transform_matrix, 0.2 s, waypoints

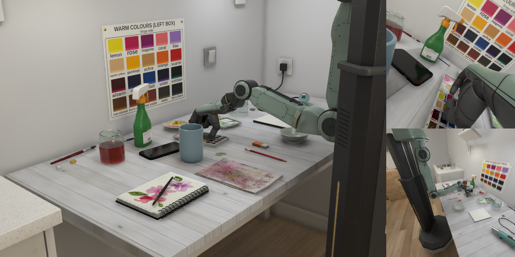R 487 327 22, 13 21 -97, 78 58 23, 5, tips 22 38 129, 24 72 131, 8 53 80, -13 51 71. Base. Camera -1018 731 557, 92 -23 -31, -25 -97 -2
matrix: -0.611 0.780 0.132 0.487 0.787 0.581 0.208 0.327 0.086 0.231 -0.969 0.022; gripper: 0.005; thumb: 0.022 0.038 0.129; index: 0.024 0.072 0.131; middle: 0.008 0.053 0.080; ring: -0.013 0.051 0.071
base: 0.000 0.000 0.000

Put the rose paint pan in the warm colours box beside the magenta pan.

matrix: -0.611 0.780 0.132 0.485 0.787 0.581 0.208 0.328 0.086 0.231 -0.969 0.022; gripper: 0.000; thumb: 0.022 0.040 0.127; index: 0.024 0.069 0.129
